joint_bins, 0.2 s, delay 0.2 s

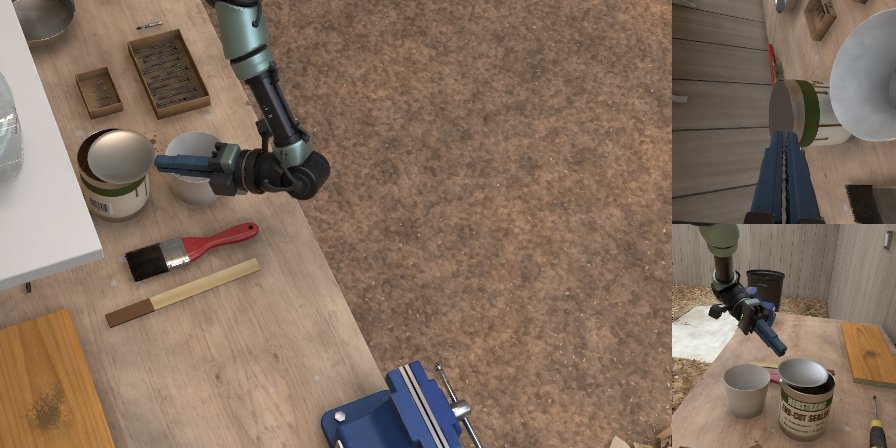R joints 6 75 -133 64 61 -109 66, 491 -58 1024, 8 -94 -34, -3 34 -94, 3. Torso joints 796. Camera 1326 431 2405, -52 -12 -85, -36 93 9

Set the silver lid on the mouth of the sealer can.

152 141 131 150 132 148 124 0 129
